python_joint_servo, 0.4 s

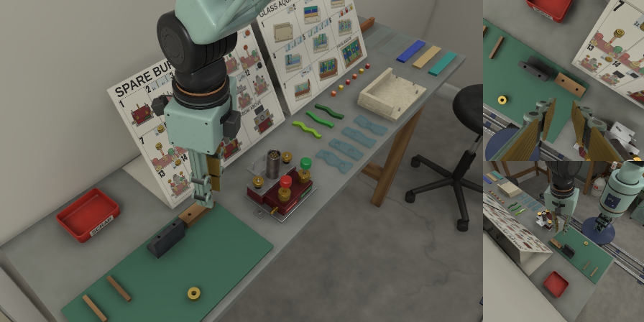R joints 4 39 102 1 39 -28, 803 -46 124, 0 1 -100, 41 -91 -1, 34. Torso joints 147. Camera 408 293 753, 46 -51 -73, -74 -67 0
arm.servo_j([0.063, 0.681, 1.785, 0.013, 0.674, -0.492])
arm.gripper.move(0.034)
torso.move(0.147)

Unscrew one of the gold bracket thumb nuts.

arm.servo_j([0.134, 0.675, 1.801, 0.000, 0.669, -0.817])
